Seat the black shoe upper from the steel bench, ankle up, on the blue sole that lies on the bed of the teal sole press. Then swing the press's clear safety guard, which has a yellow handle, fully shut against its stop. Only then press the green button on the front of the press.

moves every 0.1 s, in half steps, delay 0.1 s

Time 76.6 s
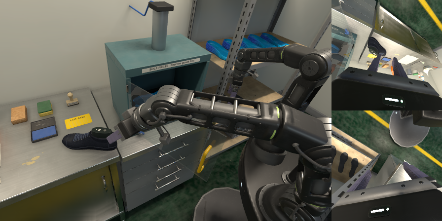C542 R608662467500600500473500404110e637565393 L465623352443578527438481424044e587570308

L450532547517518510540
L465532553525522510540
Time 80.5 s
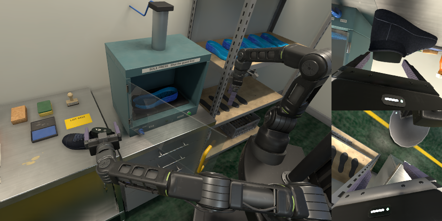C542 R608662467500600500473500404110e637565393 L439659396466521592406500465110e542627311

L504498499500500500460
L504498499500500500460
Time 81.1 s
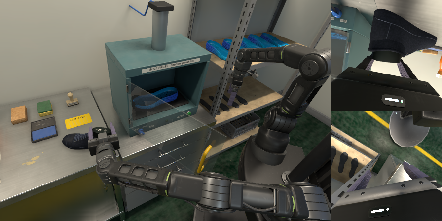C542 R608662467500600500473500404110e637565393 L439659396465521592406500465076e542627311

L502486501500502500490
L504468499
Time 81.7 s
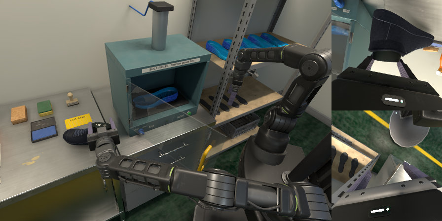C542 R608662467500600500473500404110e637565393 L440651396465522591407501464075e544621310

hold
L501494498
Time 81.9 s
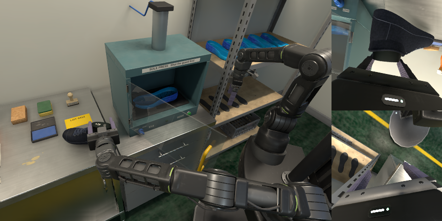C542 R608662467500600500473500404110e637565393 L440651396465521591406500465075e544621310

hold
hold
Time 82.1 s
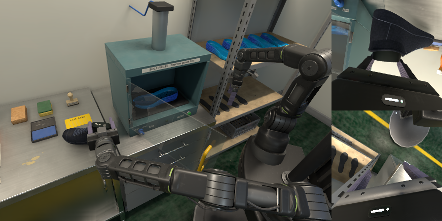C542 R608662467500600500473500404110e637565393 L440650396465521591407500465075e544621310

hold
L505484497501498502500
L511470493501496504500
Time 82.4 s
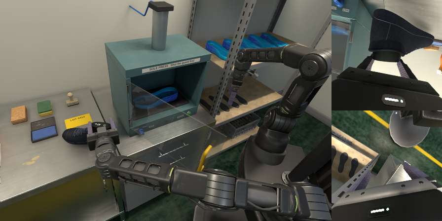C542 R608662467500600500473500404110e637565393 L440650396465521591407500464075e544621309

L518448489501494504500
L525428485501492502500
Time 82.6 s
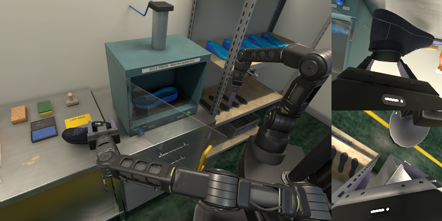C542 R608662467500600500473500404110e637565393 L440648395464521591407500463075e545617307

L530410480501490502500
L533402477501488504500
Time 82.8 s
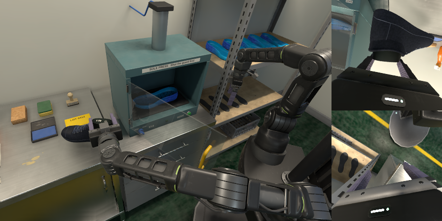C542 R608662467500600500473500404110e637565393 L443641394460521589409500460075e548610304

L534396479501488504500
L534396479501488504500
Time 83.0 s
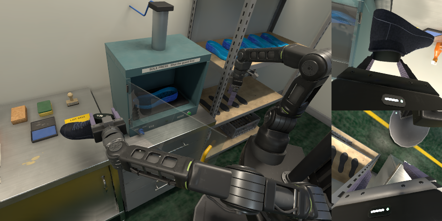C542 R608662467500600500473500404110e637565393 L446631391456521587411500455075e553600300

L534396479501488504500e556434493
L530402480501490504500e553444498
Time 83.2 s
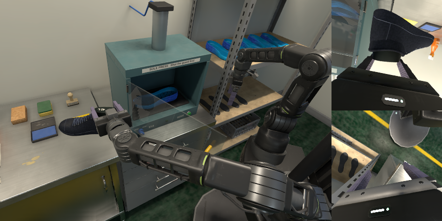C542 R608662467500600500473500404110e637565393 L450620389451521585413500450075e560592297

L519436487501494504500e531470498
Le508494498
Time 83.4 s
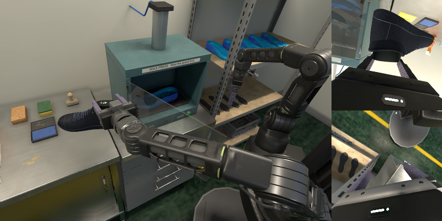C542 R608662467500600500473500404110e637565393 L453609386448521583416500447075e566585297

hold
hold
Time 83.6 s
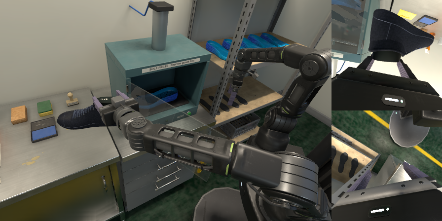C542 R608662467500600500473500404110e637565393 L454607386447520582416500446075e568584297

hold
hold
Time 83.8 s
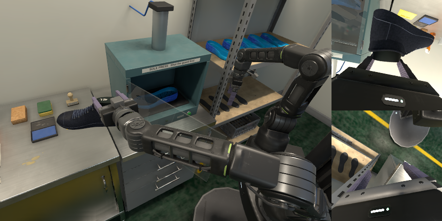C542 R608662467500600500473500404110e637565393 L453607386447520582416500446075e567584297

L504492499
hold
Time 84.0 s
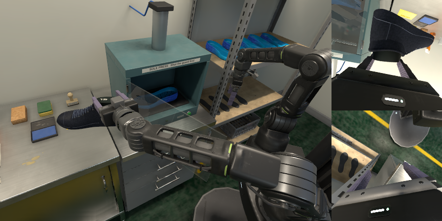C542 R608662467500600500473500404110e637565393 L454607386447520582416500446075e567584297

L502492499499500502500
L502494499
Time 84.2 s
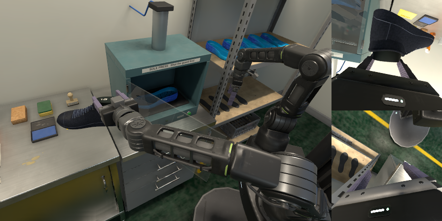C542 R608662467500600500473500404110e637565393 L454607386447520582416500446075e568584297

hold
hold
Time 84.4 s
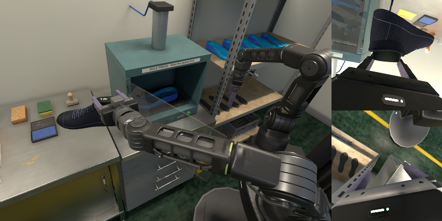C542 R608662467500600500473500404110e637565393 L454607386447521582416500446075e568584297

L505484497501498502500
L511470493501496502500
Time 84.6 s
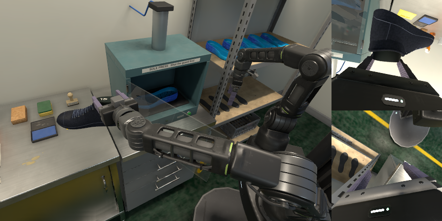C542 R608662467500600500473500404110e637565393 L454607386447521582416500446075e568584297

L520448488501494504500
L525428485501492504500
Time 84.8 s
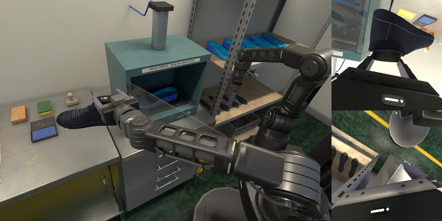C542 R608662467500600500473500404110e637565393 L454604385446521581417500444075e569583297

L528410480499490504500
L532400479499488504500
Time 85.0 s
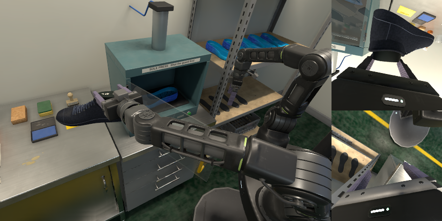C542 R608662467500600500473500404110e637565393 L457597383443520580419500442075e574579296

L533396477501486504500
L533396477501488504500
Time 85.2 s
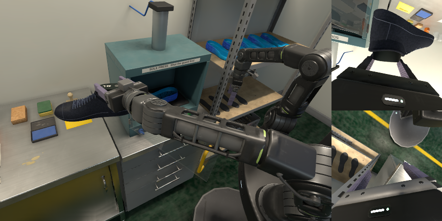C542 R608662467500600500473500404110e637565393 L460587381439521577422499438075e580575296

L533394477501488504500
L531394477501488504500
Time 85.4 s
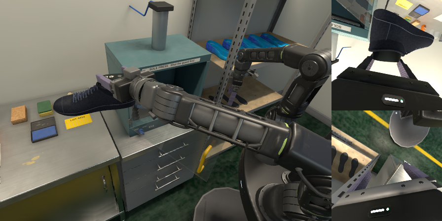C542 R608662467500600500473500404110e637565393 L464576378435521573425500434075e585572296

L534396479501488504500
L534398480501488504500
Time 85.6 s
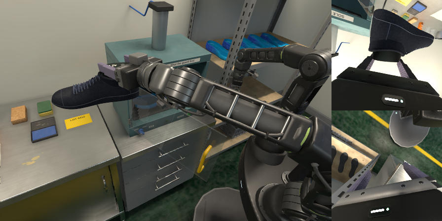C542 R608662467500600500473500404110e637565393 L467565375432521570428500430075e590570296

L538410488501488504500
L545428498501492504500
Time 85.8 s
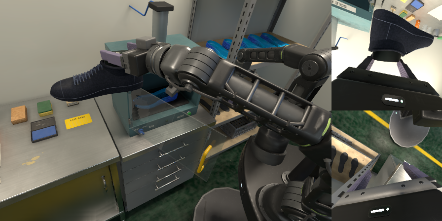C542 R608662467500600500473500404110e637565393 L470554373428521566432500427075e593569296

L559458519501496504500
L570484537
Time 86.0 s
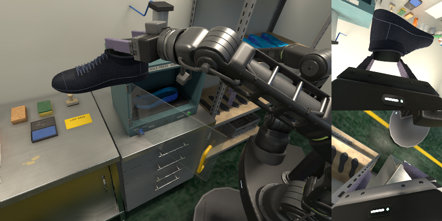C542 R608662467500600500473500404110e637565393 L475547372426521564435500424075e595568296

L579508555501504504500
L583520562
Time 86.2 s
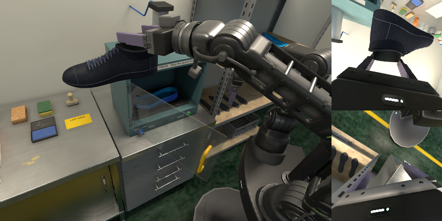C542 R608662467500600500473500404110e637565393 L482545376425520563436499423075e599568294

L584526564501506502500
L585524562499506502500
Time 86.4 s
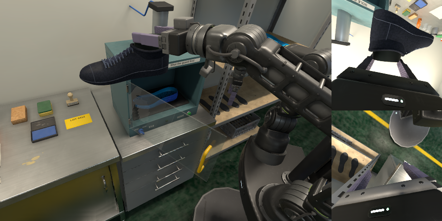C542 R608662467500600500473500404110e637565393 L491548383425519564435499424075e603567291

L585526562499506502500
L585524562501506502500
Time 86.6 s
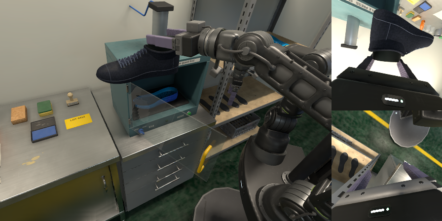C542 R608662467500600500473500404110e637565393 L500551390427519565433499425075e606567289

L585524562501506502500
L585524562
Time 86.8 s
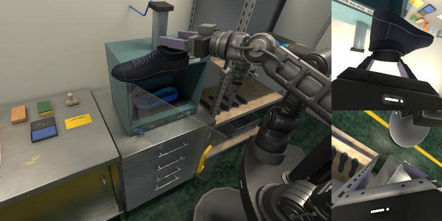C542 R608662467500600500473500404110e637565393 L507553395428519566432499426075e608567288

L585524562499504502500
L583524562499506502500
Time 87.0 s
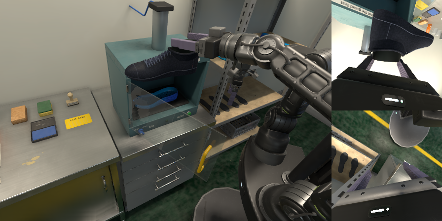C542 R608662467500600500473500404110e637565393 L519557404429519568431499428075e609567288

L583526561501506502500
L578530558501504502500
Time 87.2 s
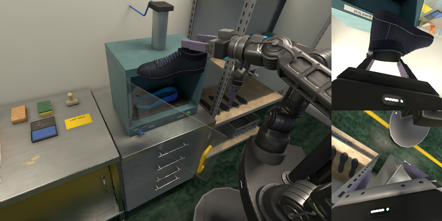C542 R608662467500600500473500404110e637565393 L528560411430519569430499429075e609567289

L564540551
L543552544501500502500
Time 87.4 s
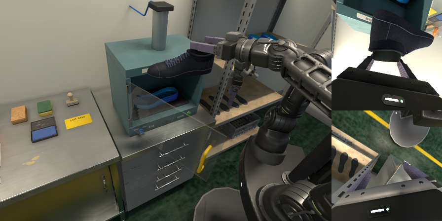C542 R608662467500600500473500404110e637565393 L536564417431519570429499430075e609566291

L520570534501496502500
L502586524499492502500
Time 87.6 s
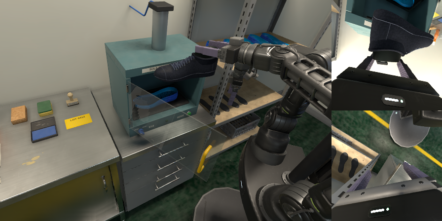C542 R608662467500600500473500404110e637565393 L540568422431519570429499430075e608566293

L491594519499490502500
L488598516501490502500
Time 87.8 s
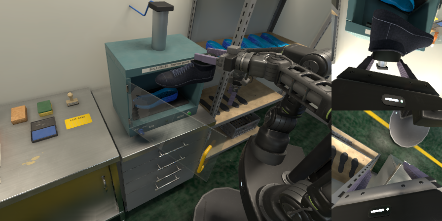C542 R608662467500600500473500404110e637565393 L541580426429519568431499428075e607566297

L486598516501490502500
L486598516499488502500
